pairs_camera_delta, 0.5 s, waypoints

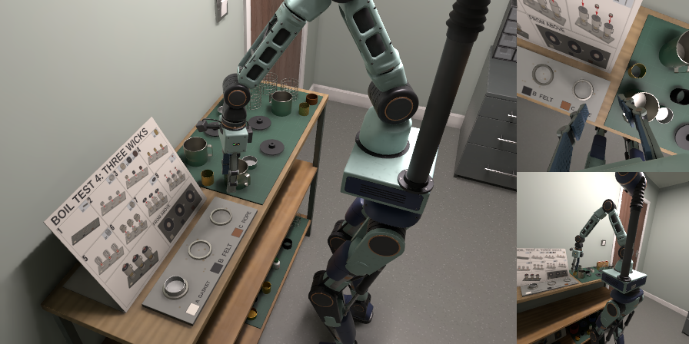R -83 14 1315, -10 76 64, -24 -64 73, 67. Base. Camera 1004, 0 -74 -67

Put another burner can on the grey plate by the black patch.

position x=+59 y=-100 z=+125 rotation rx=+0.3 ry=+7.5 rz=+6.3 | base forward=+0 left=+0 turn_left=+0.0
